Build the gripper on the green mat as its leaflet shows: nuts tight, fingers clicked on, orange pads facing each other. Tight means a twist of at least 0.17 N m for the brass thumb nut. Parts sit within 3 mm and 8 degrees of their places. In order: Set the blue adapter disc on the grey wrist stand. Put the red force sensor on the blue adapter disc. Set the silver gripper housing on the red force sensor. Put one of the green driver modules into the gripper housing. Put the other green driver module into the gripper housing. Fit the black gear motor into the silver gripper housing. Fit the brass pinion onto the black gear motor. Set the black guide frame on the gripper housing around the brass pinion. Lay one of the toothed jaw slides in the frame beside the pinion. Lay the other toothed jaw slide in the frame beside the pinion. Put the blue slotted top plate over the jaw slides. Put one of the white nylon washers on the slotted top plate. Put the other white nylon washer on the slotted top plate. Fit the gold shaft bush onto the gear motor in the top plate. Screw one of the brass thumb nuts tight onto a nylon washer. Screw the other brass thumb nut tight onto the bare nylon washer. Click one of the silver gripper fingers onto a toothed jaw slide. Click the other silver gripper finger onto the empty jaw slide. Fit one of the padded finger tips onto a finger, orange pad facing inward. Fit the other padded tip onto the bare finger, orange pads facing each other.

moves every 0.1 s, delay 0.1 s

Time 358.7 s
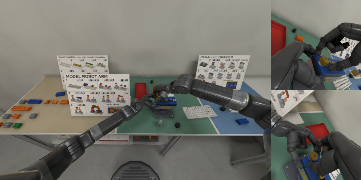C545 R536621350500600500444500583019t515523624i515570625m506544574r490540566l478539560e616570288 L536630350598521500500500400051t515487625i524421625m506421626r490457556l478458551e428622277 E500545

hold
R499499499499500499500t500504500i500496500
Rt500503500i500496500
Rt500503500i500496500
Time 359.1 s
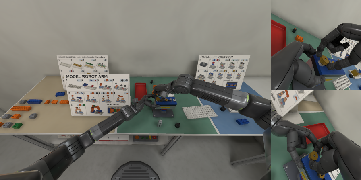C545 R536621350500600499444501583013t515527624i516566625m506544574r490540566l478539560e616570288 L536630350598521500500500400051t515487625i524421625m506421626r490457556l478458551e428622277 E500545

Rt500499500i500495500
Rt501513497i502486496m500500499r500500499l500500499
Rt503528489i505473488m500500497r500500497l501500497
Rt505540481i507463479
Rm500500497r500500497
Rt506539481i508463480m500500497r500500497l501500498
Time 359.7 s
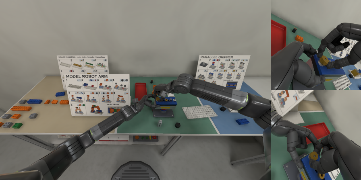C545 R536621350500600499444501583008t514530624i515562625m506544571r490540563l479539557e616570288 L536630350598521500500500400051t515487625i524421625m506421626r490457556l478458551e428622277 E500545

Rm500500497l500500498
Rm500500497r500500497l500500498
Rm500500497r500500497l500500498
hold
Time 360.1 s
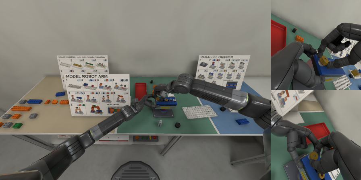C545 R536621350500600499444501583008t515530624i516562625m506544568r490540560l479539555e616570288 L536630350598521500500500400051t515487625i524421625m506421626r490457556l478458551e428622277 E500545

Rm500500497r500501498l500501498
hold
Rm500500497r500501498l500501498
hold
R499498499501503500500
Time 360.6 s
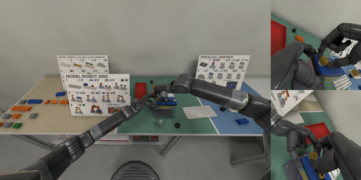C545 R536621350500600499444501583008t515530624i516562625m506544564r491541557l478541552e616570288 L536630350598521500500500400051t515487625i524421625m506421626r490457556l478458551e428622277 E500545

R499498499501507500500m500501499r499502499l500501499
R499498499500510500500
R499498499500511500500
R499498499500512500500
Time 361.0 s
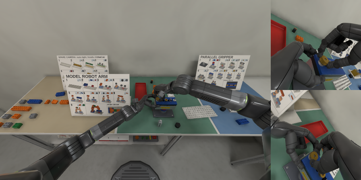C545 R536621350500600500452500588009t513530624i516562625m506545562r490543556l478542551e616571288 L536630350598521500500500400051t515487625i524421625m506421626r490457556l478458551e428622277 E500545

R499498499500512500500
R499498499500512500500
R500498499500512499500
R500498499500512499500t512539481
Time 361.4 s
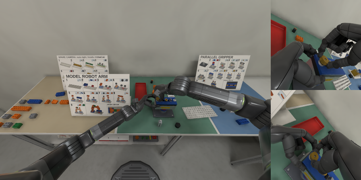C545 R536621350499600500466500594008t510531623i516562625m506545562r490543556l478542551e614572289 L536630350598521500500500400051t515487625i524421625m506421626r490457556l478458551e428622277 E500545

R499499499500511499500
R498498499500511500500t511532486i506470485
R498498498500511500500i505470486
R498498498500512500500t512535484i506467484
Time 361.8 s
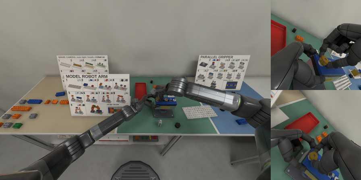C545 R537621351500600500481500598008t510531623i515562625m506545562r490543556l478542551e612573291 L536630350598521500500500400051t515487625i524421625m506421626r490457556l478458551e428622277 E500545

R497498498500512500500t513539481i507464481e493499507
R497498498500511500500
R497498498500511500500t515539480
R498498498500510499500
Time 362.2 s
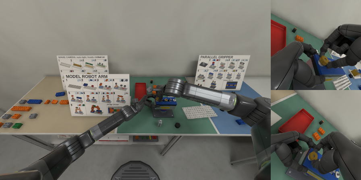C546 R537621350500600500497500600007t509531623i517561625m506545562r490543556l478542551e610574292 L536630350598521500500500400051t515487625i524421625m506421626r490457556l478458551e428622277 E500545

R498498498500508499500
R498498498500505500500t517539481
R497498498500504500500
R497498498500504500500t518539480i506465481
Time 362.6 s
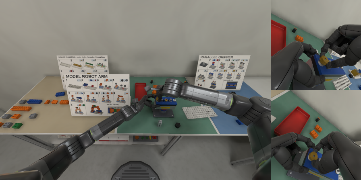C546 R537621350500600500506500600007t508531623i517561625m506545562r490543556l478542551e608574294 L536630350598521500500500400051t515487625i524421625m506421626r490457556l478458551e428622277 E500545

R497498498499504500500
R497498498499504500500
R497498498500504500500t519539480
R497498498500504500500
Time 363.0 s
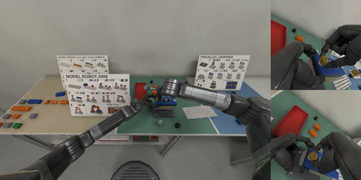C546 R537621350500600500511500599007t509531623i517561625m506545562r490543556l478542551e607575295 L536630350598521500500500400051t515487625i524421625m506421626r490457556l478458551e428622277 E500545

R498498498500504500500
R497498499500504500500t520539479
R497498499500504500500
R497498498500504500500
